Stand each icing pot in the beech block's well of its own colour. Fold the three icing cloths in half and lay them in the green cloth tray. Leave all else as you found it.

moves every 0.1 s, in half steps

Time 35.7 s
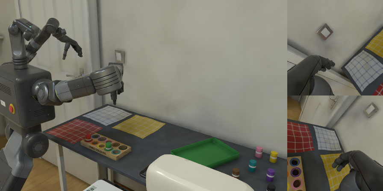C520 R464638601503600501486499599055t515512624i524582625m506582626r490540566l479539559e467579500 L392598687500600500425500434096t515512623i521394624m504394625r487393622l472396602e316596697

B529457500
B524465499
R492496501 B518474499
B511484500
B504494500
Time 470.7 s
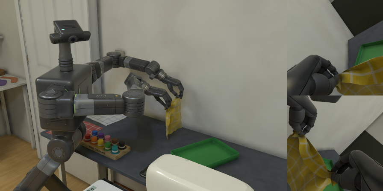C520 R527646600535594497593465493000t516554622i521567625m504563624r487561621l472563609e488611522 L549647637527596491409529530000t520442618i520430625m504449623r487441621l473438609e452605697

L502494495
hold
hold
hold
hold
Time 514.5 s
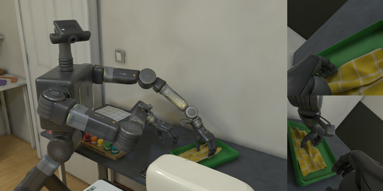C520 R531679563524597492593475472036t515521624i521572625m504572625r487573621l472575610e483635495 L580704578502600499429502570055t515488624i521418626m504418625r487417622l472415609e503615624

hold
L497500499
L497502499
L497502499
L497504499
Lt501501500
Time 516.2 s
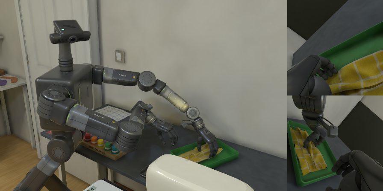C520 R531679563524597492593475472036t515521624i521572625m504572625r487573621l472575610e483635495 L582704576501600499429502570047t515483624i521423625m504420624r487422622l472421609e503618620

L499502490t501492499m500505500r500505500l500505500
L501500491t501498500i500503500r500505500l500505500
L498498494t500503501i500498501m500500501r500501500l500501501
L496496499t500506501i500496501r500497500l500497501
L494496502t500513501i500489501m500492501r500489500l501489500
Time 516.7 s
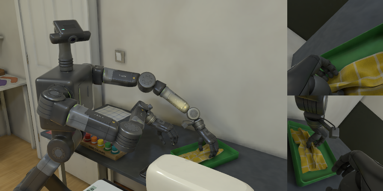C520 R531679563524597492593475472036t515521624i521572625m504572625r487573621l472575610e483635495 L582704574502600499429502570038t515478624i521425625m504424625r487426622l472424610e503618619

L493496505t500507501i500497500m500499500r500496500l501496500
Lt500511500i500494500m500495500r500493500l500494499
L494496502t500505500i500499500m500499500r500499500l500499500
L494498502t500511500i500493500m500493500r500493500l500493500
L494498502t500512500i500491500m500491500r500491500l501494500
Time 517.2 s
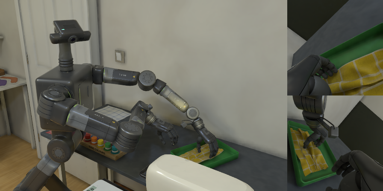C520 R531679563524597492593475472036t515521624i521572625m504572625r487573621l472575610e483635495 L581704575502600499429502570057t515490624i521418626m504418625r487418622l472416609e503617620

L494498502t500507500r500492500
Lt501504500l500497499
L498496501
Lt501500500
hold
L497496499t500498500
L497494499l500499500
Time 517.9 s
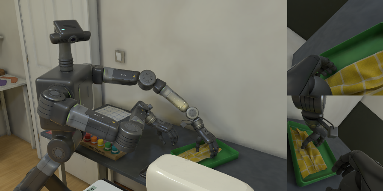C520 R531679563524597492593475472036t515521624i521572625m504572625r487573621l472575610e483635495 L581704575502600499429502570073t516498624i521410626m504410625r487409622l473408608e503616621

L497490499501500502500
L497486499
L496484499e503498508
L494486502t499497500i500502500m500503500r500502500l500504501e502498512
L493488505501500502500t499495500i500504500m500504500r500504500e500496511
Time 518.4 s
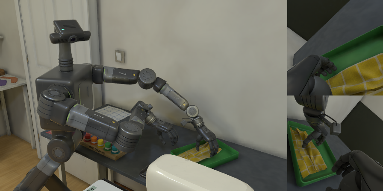C520 R531679563524597492593475472036t515521624i521572625m504572625r487573621l472575610e483635495 L581701576500600499429501570072t515497624i521410626m504410625r487409622l472409608e503614623

L491490505t500495500i500507500m500505500r500505500l500506501e501492508
L488494508t500495500i500504500m500505500r500505500l500506500e501492515
L488496508t500496500i500504500m500505500r500505500l500505500e500494517
L489498506t500496500i500505500m500505500r500505500l500503500e500500513
L493504505t500496500m500504500r500504500e498508507
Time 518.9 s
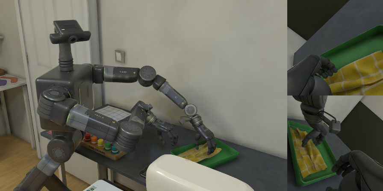C520 R531679563524597492593475472036t515521624i521572625m504572625r487573621l472575610e483635495 L578700578500600499429500570057t515489624i521417626m504418625r487417622l473417609e503612626

L497508503i500501500m500501500r500503500e499516503
L496510499t501487498i500506499m500504499e499518503
L497508499t500499500i500501500m500501500
L497506499t500491499i500506499m500503499
L497504499t499505501i500498501m500499501
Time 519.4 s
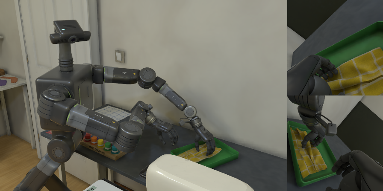C520 R531679563524597492593475472036t515521624i521572625m504572625r487573621l472575610e483635495 L578703578500600499429500570045t515482624i521423625m504422625r487420622l473418609e503615627

Li500498500
L497498499
hold
L497498499
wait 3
L497500499m500500499
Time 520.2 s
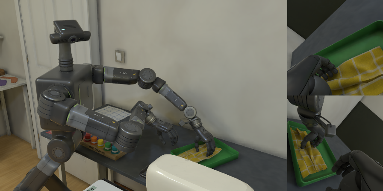C520 R531679563524597492593475472036t515521624i521572625m504572625r487573621l472575610e483635495 L578704578500600499429500570050t514485625i521421625m504421626r487420622l473418609e503616627

L497502499
L497502499
L496504499t501500500m500499500
hold
L496504499
Lm500500501
hold
L497506497
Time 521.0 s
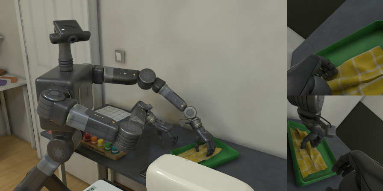C520 R531679563524597492593475472036t515521624i521572625m504572625r487573621l472575610e483635495 L578704578500600499429500570050t515486624i521421625m504421625r487420622l473418609e503616627

L500506494
L499504492m500498501
L499504490t501499500i500499501
L499504490
L499504490t501498500
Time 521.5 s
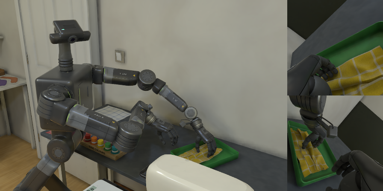C520 R531679563524597492593475472036t515521624i521572625m504572625r487573621l472575610e483635495 L579704576500600499429501570050t515487624i521421626m504422625r487420622l473418609e503617625

L499504492i500499500m500497500
L501504491
L501504491
L499504492
hold
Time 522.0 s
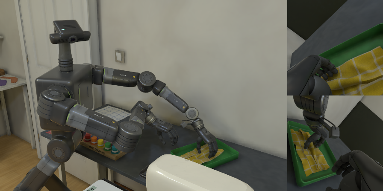C520 R531679563524597492593475472036t515521624i521572625m504572625r487573621l472575610e483635495 L581704574500600499429501570050t515486624i521421626m504420625r487420622l473418609e503619622

hold
L495504498
hold
Lt501501499i500497499m499497500r500498500l500498500
L494504500i500496499
Lt501503500i500495500m500496501r500497500l500498500
L492504503t501505500i500495500m500495501r500497500l500498500
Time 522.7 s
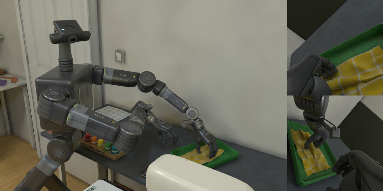C520 R531679563524597492593475472036t515521624i521572625m504572625r487573621l472575610e483635495 L580704574500600499429501570054t515486624i521417625m504418625r487418622l472415609e503619622

L493504505t501505501m500495501e498506507
L491504505t500507501i500495500m500493501r500497500l500498500e499508509
Li500498500l500498500e498506507
L491504505t500508500i500498500m500492500r500496500l500497500
Lt500507499l500497500
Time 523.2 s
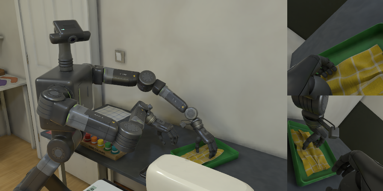C520 R531679563524597492593475472036t515521624i521572625m504572625r487573621l472575610e483635495 L579704575500600499429501570065t515493625i521412625m504412625r487413622l472411609e503619624

L492504503t500507499i500500501m500493500
hold
Li500501500m500497501
Lt500496501i500502500m500500501r500505500l500503500
Lt500487501i500505500m500503500l500503500
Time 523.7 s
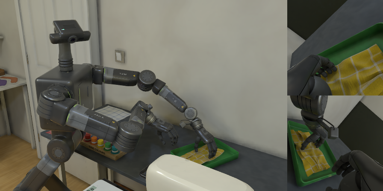C520 R531679563524597492593475472036t515521624i521572625m504572625r487573621l472575610e483635495 L579704575500600499429501570071t515497624i521412626m504410625r487413622l472412610e503618625

Lt501479500i500509500m500505500l500502500
Lt501480499m500506500r500501500l500499499
Lt501487499i500507500m500506500r500503500l499501498
Li500506499m500507500r500508500l499505498
Lt500499500m500507500r500509500l499507498
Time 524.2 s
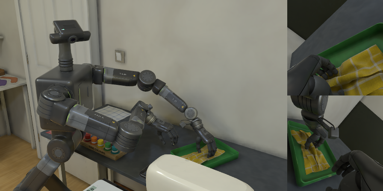C520 R531679563524597492593475472036t515521624i521572625m504572625r487573621l472575610e483635495 L579704575500600499429501570040t516477624i521423625m504419625r487422622l473421610e503618625

Lt500501500i500504500r500508500l500506499
Lm500504500r500505500l500504500
Lt500502500r500504500l500503500
Ll500502500
Li500501500r500502500l500502500
L497498499500500500500m500501500
hold
Lm500501500
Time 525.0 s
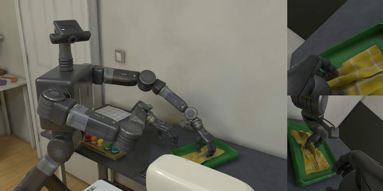C520 R531679563524597492593475472036t515521624i521572625m504572625r487573621l472575610e483635495 L579704575500600499429501570037t516478624i521426625m504425625r487431622l472428609e503618625

Li500501500r500501500
L497496499
Ll500501500
Lm500501500
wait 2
Lt499504501i500497501m500497501r500496500l500496501
Lt499513501i500488501m500489501r500486501l500489501
Lt500519501i500482500m500483500r500483501l500481499
Lt500518500i500483499m500485500r500480500l500482497
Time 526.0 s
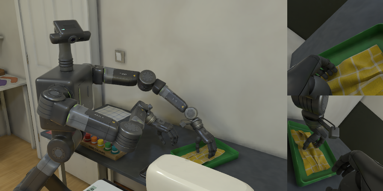C520 R531679563524597492593475472036t515521624i521572625m504572625r487573621l472575610e483635495 L579704575500600499429501570065t515493625i521413626m504413626r487416623l472414610e503618625

Lm500490500r500487499
Lt500505499i500496499l500495498
Ll500498499
Lt500502500i500498500m500497499r500497500l500497499
L496496501t500503500m500496499r500497500l500497499
L494494502502500499500i500498500m500496499
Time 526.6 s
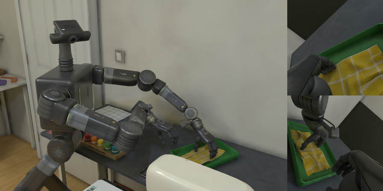C520 R531679563524597492593475472036t515521624i521572625m504572625r487573621l472575610e483635495 L579704575500600499429501570082t515501624i521404625m504405625r487404622l472404606e503618625

L496482501m500499500
L498470501
L500460500
L503454503t500498500i500502500m500502500r500501500l500501501
L505456509t500496501i500503501r500502500
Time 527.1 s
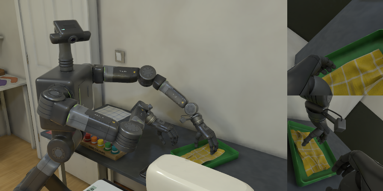C520 R531679563524597492593475472036t515521624i521572625m504572625r487573621l472575610e483635495 L580696576500600500429500570083t515502624i521404625m504404625r487403622l472403606e503611627

L507460514t500499500i500502500r501500500l500498499
L508470516t500497500i500502500m500501500r500503500l500502501
L508480516t500487500i500507500m500504500r500503500l500502501
L505488513t500498500i500502500m500503500
hold
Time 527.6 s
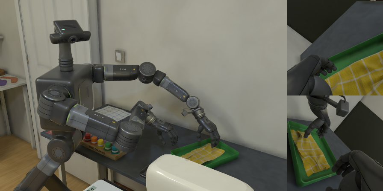C520 R531679563524597492593475472036t515521624i521572625m504572625r487573621l472575610e483635495 L582690580500600500429500570068t515493625i521411626m504408625r487407622l472406608e503608630

hold
hold
R502500499i500501500m500501500 L502494506497502499500t500500499i500501500m500502500r500501500l500501500
R508504497503504501500t500499500i500502500m500502500r500502500l501502500 L506488517494502496500t500496500i500503500r500506500l500505501
R514510497504508505500 L509484533490502491500t501484500i500509500m500505500
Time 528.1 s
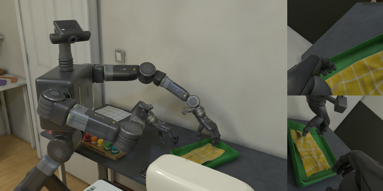C520 R532680563523597493593475471037t515521624i521573625m504573625r487573621l472575610e483636496 L583689582501600498430503571072t515496624i521410625m504409625r487409622l472409608e503609632

R521514499503510508500t500497500i500503500m500503500r500503500l500503500 L513478544487504488500t500496500i500504500r500503500l500505501
R527518499503512509500 L518476557484504484500t500497500i500505500m500505500r500505500l500505501
R533522497506514511500t500497500i500503500m500503500r500503500l500503500 L522476562483506483500t499498500i500505500m500507500r500507500l500507500
R537524496506516511500t500497500r500503500l500503500 L521482559483504483500m500511500r500511500
R540524494506518511500i500502500m500502500 L517488547486502486500t500494500i500507500m500512500r500506500l500506500
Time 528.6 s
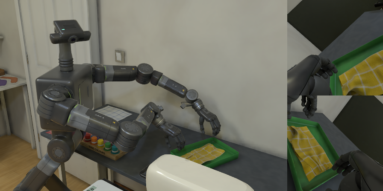C520 R540686563513599494590485459045t515517624i521577625m504577625r487577621l472580610e483638501 L589683596515597483434523572053t515487625i521419625m504419625r487419622l472418609e499615647

R543524496505518509500t500497500i500502500m500502500r500502500l500502500 L509494533490502491500t500491500m500505500r500505500l500506500
R545524495505518509500i500502500 L505496520t500497500i500505500m500505500r500505500l500506500
R544524493505518509500e504494543 L503496508497500497500t500497500i500505500
R544522493506518506500 L497496499499500498500t500497499i500503500m500501500
R540524492504516505500 Lt501486497i500507499m500503499
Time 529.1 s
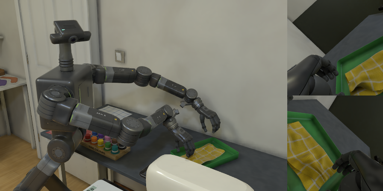C520 R553693562504600498583496444050t515514624i521579625m504579625r487579621l472581610e483638512 L591683601520596478436529571038t515480624i521427625m504428625r487427622l472425609e498619650

R532526495503512503500 Lt500499500i500501500m500501500
R524522496503508501500 Lt501492499i500505499m500503500
R515518495503506501500 Lt500505502i500498501m500499501
R509512495 Lt500504501
R505506496500504500500
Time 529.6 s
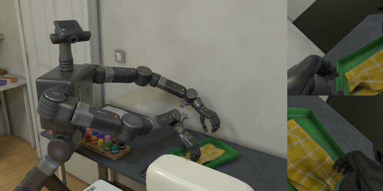C520 R559699561501600500578499438050t515514624i521579625m504579625r487579621l472581610e483638521 L591683601520596479436529571032t515476625i521429626m504429625r488427622l472425609e498619650

Li500499500
L497496499
hold
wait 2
R497498499
R497500499
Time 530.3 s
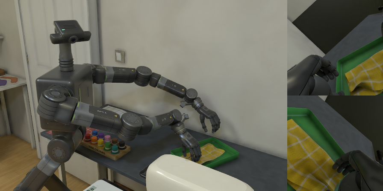C520 R559700561501600499577499437050t515514624i521579625m504579625r487579621l472581610e482638522 L591683601520596479436529571035t515478625i521428626m504428625r488427622l472425609e498619650

R499504496
R499508496
R499512496
R499512496
R499508496
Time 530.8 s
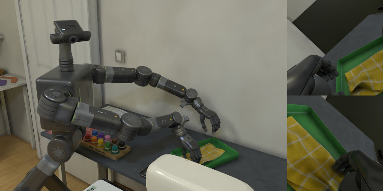C520 R560703560501600499577499437050t515514624i521579625m504579625r487579621l472581610e482639523 L591683601520596479436529571035t515478625i521428626m504428625r488427622l472425609e498619650

hold
R497500499
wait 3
R497498497
R497500497
R497502497
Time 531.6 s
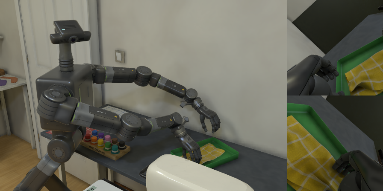C520 R560704560501600499577499437050t515514624i521579625m504579625r487579621l472581610e482639524 L591683601520596479436529571035t515478625i521428626m504428625r488427622l472425609e498619650

R497502499
Rt500500501
hold
R497502497
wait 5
R495502498500500500500
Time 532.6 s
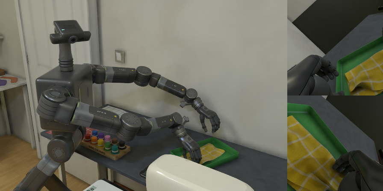C520 R560704560500600500577500437049t515514625i521579625m504579625r487579621l472581610e482639524 L591683601520596479436529571035t515478625i521428626m504428625r488427622l472425609e498619650

Rt501500500
R497502497503500501500
hold
R497502497501500502500t500499499
R497502499501500502500
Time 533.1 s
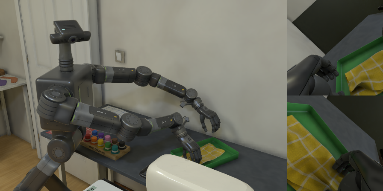C520 R560704560499600501578501437049t515515624i521579625m504579625r487579621l472581610e482639524 L591683601520596479436529571035t515478625i521428626m504428625r488427622l472425609e498619650

hold
hold
Rm500501500
Rt500500501m500501501
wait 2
R496502499t500498500i500503500m501504500r500503500l500503500
R494502500t500497500i500504501m501505501
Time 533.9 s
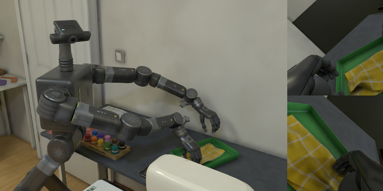C520 R560704560499600501577501437051t515514625i521580625m504580625r487581621l472583610e482639524 L591683601520596479436529571035t515478625i521428626m504428625r488427622l472425609e498619650

R492502501t500494499i500506500m501507500r500505500l500504500
R492502501500500500500t500495500r500502500l500501500
R492502501t500495500i500507499m500508500r500504500l501503500
R492502501t500498501l500502500
R494502500t500496500i500507500m499508501r500505500l500504499
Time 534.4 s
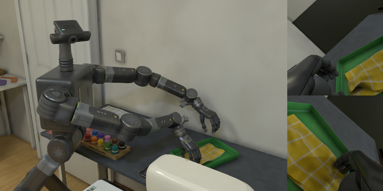C520 R559704561499600501578501437065t515508625i521588625m505587625r487586621l472588610e481639523 L591683601520596479436529571035t515478625i521428626m504428625r488427622l472425609e498619650

R494502500t500496500i500503501m499507501l500503499
R492502501500500500500t500492499i500502500m499509500r500504500l500505499
R492502501t500493500m500508500r500503500
R494502500t500492500i500501500m500508500r500504500l500503499
R494502500t500493499i500502500m500507500r500504500l500503499
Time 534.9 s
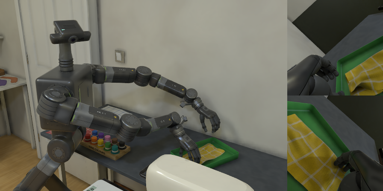C520 R558704562500600500578501437080t515499624i521592625m504595625r487592621l472592608e481640523 L591683601520596479436529571035t515478625i521428626m504428625r488427622l472425609e498619650

R494500500i500502500m500506500l500504499
R496498499t501494499i500504500m500508500r500505500l500504498
R497492497t500498500m500506500
R497484497t500501501m500503500
R497472499t500503501m500497500
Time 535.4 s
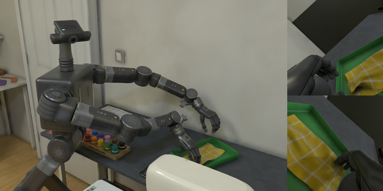C520 R557702562499600501578501437090t515495624i521597625m504603625r487597621l473594607e482640522 L591683601520596479436529571035t515478625i521428626m504428625r488427622l472425609e498619650

R497460499499500498500m500494500e509476488
R490452495498500494500e514470474
R482446491495500493500t500503500i500498500r501497500l499502499
R468448492493500492500t500502500i500499500
R459452497492500490500t500508501i500495501m500497501r500495500l499500500
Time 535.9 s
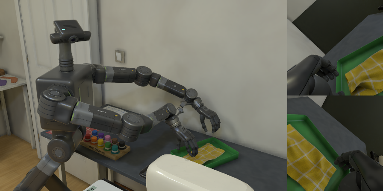C520 R553689561505600497577494437083t515498624i521595625m504598625r488595621l473593608e484634515 L591683601520596479436529571035t515478625i521428626m504428625r488427622l472425609e498619650

R451462500492500490500t500502500i500497500m500497500r500498500
R454472501491500493500t500504500i500495500m500495500r500496500l500499500
R462484501494500494500m500495500r500497500
R472490499496500495500t500501500i500501500m500499500
Rt500509500i500495500m500497500
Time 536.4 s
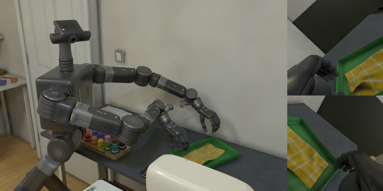C520 R543684561512599491577485438073t515503625i521591626m504592625r488590621l473588609e484635510 L591683601520596479436529571035t515478625i521428626m504428625r488427622l472425609e498619650

Rt500501500i500499500
Rt500505500i500497500
Rt500497500i500501500
Ri500501500 Lr500501500
L497498497502498499500
L498502494t500499500i500501500m500501500l500501500
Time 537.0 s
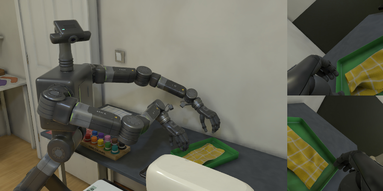C520 R544684561512599491577485438069t515505625i521589626m504590625r488590621l473588609e484635510 L591683601520596479436529571035t515479625i521428626m504428625r488428622l472425609e498619650

L497504492504496499500
L497508491508494497500t500498500i500502500r500501500l501502500
L498510488509494497500i500501500m500501500
L497514486512492498500i500501500r500502500l500502500
L499516485512490498500t500499500m500501500l500501500
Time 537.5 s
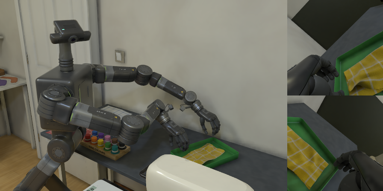C520 R544684561512599491577485438070t515505625i521589626m504590625r488590621l473588609e484635510 L591686599522597487432525569032t515477625i521430626m504430625r488429622l473427609e499616648

L499516485511492496500i500501500r500502500l500502500
L497516486511492496500t500498500i500501500m500502500l500501500
L497518486512492498500i500502500m500502500l500502500
L500518487511492496500t500495499i500503499r500501500l500501500
L500520487509492497500t500499500i500501500l500501500
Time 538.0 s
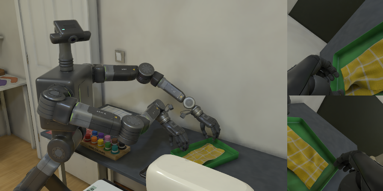C520 R544684561512599491577485438070t515505625i521589626m504590625r488590621l473588609e484635510 L592692596526597499428520566027t515474625i521432625m504432625r488431622l472430609e501612641

L498522488508494497500m500501500
L499524490508496497500
L498520494506496498500
L498514494
L498510494502498499500
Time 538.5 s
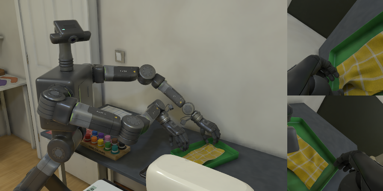C520 R544684561512599491577485438070t515505625i521589626m504590625r488590621l473588609e484635510 L592698594527596505425518564027t515474625i521432626m504433625r488432622l472430609e502613634

hold
L499498498502500499500
L497498499
hold
hold
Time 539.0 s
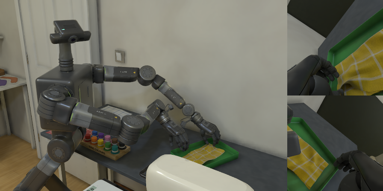C520 R544684561512599491577485438070t515505625i521589626m504590625r488590621l473588609e484635510 L592699594527596506425517564027t515474625i521432626m504433625r488432622l472430609e503613633

Lt500497500i500503500m500502500r500503500l500503500
L497498497t500494498i500504499
L499500496t500497500i500503500m500502500l500502500
L499502496t500496499i500502499r500503500l500503500
L499502496t501488497i500507498m500503499
L499504496t499500500i500501500m500501500r500503500l500503500
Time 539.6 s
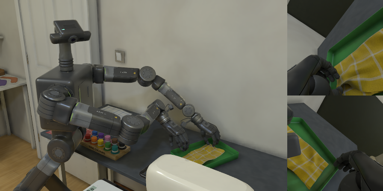C520 R544684561512599491577485438070t515505625i521589626m504590625r488590621l473588609e484635510 L593700594527596506425517564015t516467623i521438624m504435625r488436622l472434609e503614632

L497506497t500493498i500504499m500503499r500505500l500505500
L497504497t501489496i500506498m500504498
L499502496t501488496i500507498
Lt501494498i500503499m500502499r500502500l501502500
Lt500500501m500501501
